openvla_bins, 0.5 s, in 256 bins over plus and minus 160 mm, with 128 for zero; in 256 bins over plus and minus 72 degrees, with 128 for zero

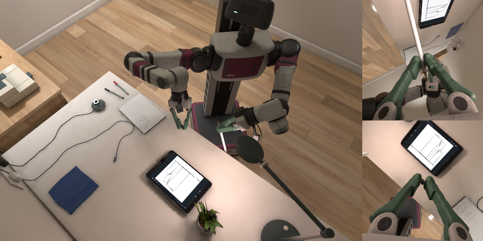R 5 20 978, 9 89 45, -96 -5 29, 8. L 156 28 928, -73 32 61, -37 57 -73, 7. Camera 1062, -1 -50 -86

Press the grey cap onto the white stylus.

186 68 74 97 92 87 1 125 121 124 129 127 127 0
